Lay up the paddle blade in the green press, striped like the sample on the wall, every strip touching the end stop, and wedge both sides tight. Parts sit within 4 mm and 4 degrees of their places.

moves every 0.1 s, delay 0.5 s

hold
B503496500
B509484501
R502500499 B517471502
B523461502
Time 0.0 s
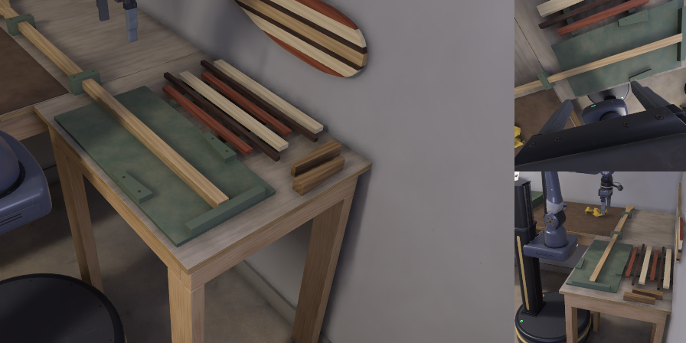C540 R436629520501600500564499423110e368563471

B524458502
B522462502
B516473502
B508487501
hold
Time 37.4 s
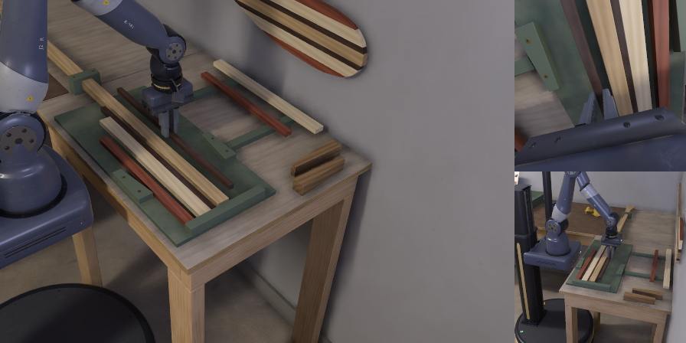C540 R463691512501600500424500435013e417569480

R506501492
R505500493499500500510
R503500495499500500504
hold
hold
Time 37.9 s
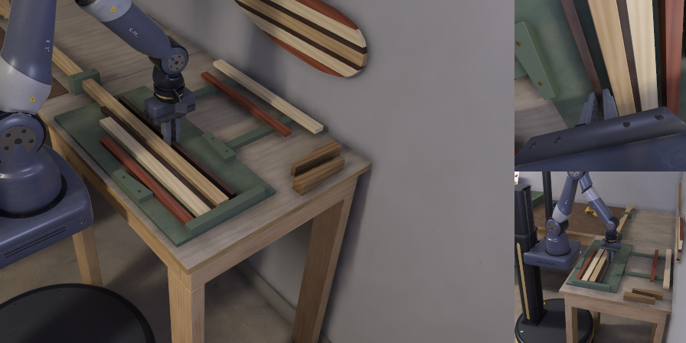C540 R464697511501600500425500434013e422571483

hold
hold
hold
R500481500
R502465502
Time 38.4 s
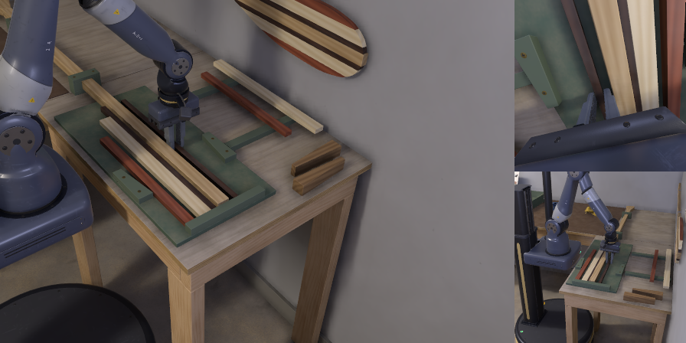C540 R466698508500600499425500434017e424571482

R511471513501500499500
R523486525502500498525
R531495534503500497500
R533498537504500496500
R535500539504500495500
R534501538504500495500
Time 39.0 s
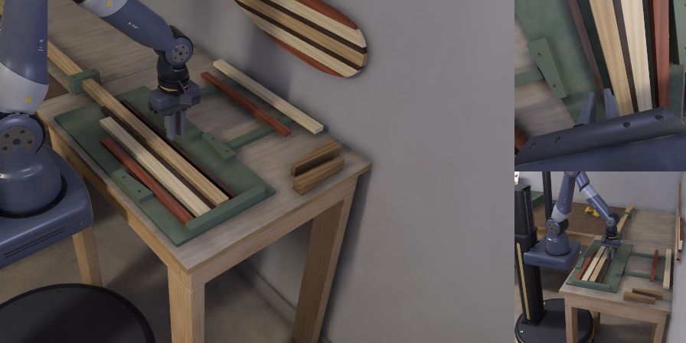C540 R468688510501600500424501434017e418569479

R535501538504500495500
R534502537504500495500
R534502538505500495500
R534502538505500495500
R535501538504500494500
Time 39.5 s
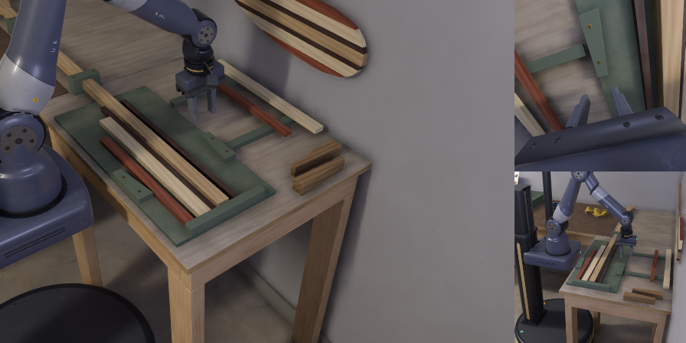C540 R484686529508600505425509435042e426573487

R534501538504500494500
R534501538505500495500
R533501536505500495500
R525501527503500496500
R517500519502500497500
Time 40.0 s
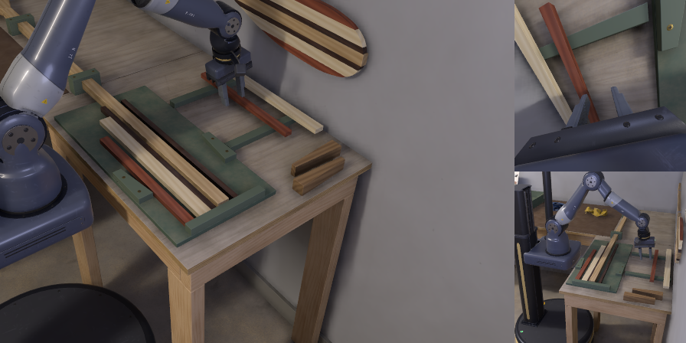C540 R502688551516598513426520436042e436583498

R509499510502500498500
R504499504
hold
hold
hold
